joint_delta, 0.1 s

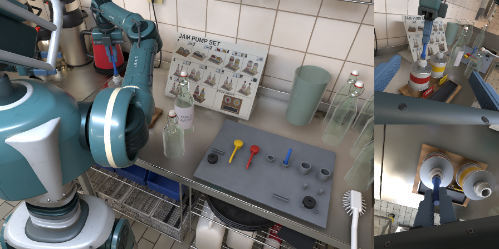R joints 104 2 -103 48 -72 90 36, 583 -27 252, 1 0 -100, 14 -99 0, 10. L joints 67 66 -76 98 -12 45 -94, 498 167 274, 24 -97 -10, -97 -24 -1, 110. Torso joints 508. Base. Camera -400 -401 819, 73 6 -68, 7 -100 0

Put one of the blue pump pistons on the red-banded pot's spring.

R491504496511495488506491
